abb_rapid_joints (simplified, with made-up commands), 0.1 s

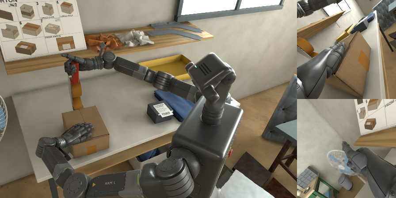R joints 77 22 -55 50 130 -41 14, 689 -32 1176, -11 98 -15, 99 12 10, 0, tips 66 94 79, 22 44 73, 5 42 70, -12 44 73, -30 52 82. L joints 60 21 -61 48 122 -68 -89, 558 54 848, 0 -44 -90, 2 90 -44, 29, tips 50 -105 74, 27 -145 95, 5 -153 102, -18 -145 98, -40 -123 85. Torso joints 309. Base. Camera -81 680 1805, 34 -72 -60, -86 -49 10
T_ROB_R: MoveAbsJ [77.3,21.5,-54.6,50.3,129.6,-41.5,13.8], v10, fine, tool0;
T_ROB_R: g_MoveTo 0.0;
T_ROB_R: Set_thumb [65.8,94.5,79.3];
T_ROB_R: Set_index [21.7,43.6,73.1];
T_ROB_R: Set_middle [4.6,41.7,70.5];
T_ROB_R: Set_ring [-11.6,43.8,72.7];
T_ROB_R: Set_little [-29.7,52.1,81.7];
T_ROB_L: MoveAbsJ [59.9,21.4,-60.7,47.8,122.2,-67.8,-89.1], v10, fine, tool0;
T_ROB_L: g_MoveTo 29.1;
T_ROB_L: Set_thumb [50.4,-105.2,74.0];
T_ROB_L: Set_index [27.0,-145.3,95.1];
T_ROB_L: Set_middle [4.7,-153.3,101.9];
T_ROB_L: Set_ring [-17.6,-144.7,97.8];
T_ROB_L: Set_little [-39.9,-122.8,85.5];
Set_torso [308.7];
Set_base [0.0,0.0,0.0];

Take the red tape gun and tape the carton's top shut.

T_ROB_R: MoveAbsJ [77.6,23.1,-56.3,54.8,127.9,-38.5,17.7], v200, fine, tool0;
T_ROB_R: Set_thumb [64.0,95.6,79.1];
T_ROB_R: Set_index [21.8,43.9,69.7];
T_ROB_R: Set_middle [4.7,42.1,66.7];
T_ROB_R: Set_ring [-11.7,44.3,70.4];
T_ROB_R: Set_little [-29.3,51.4,79.9];
T_ROB_L: MoveAbsJ [60.0,21.3,-61.2,47.7,121.7,-67.5,-88.6], v40, fine, tool0;
T_ROB_L: g_MoveTo 27.7;
T_ROB_L: Set_thumb [51.0,-104.9,74.7];
T_ROB_L: Set_index [26.9,-144.7,96.0];
T_ROB_L: Set_middle [4.4,-149.6,106.0];
T_ROB_L: Set_ring [-18.2,-142.1,100.0];
T_ROB_L: Set_little [-39.9,-122.7,85.6];
Set_base [-0.1,-0.1,0.0];
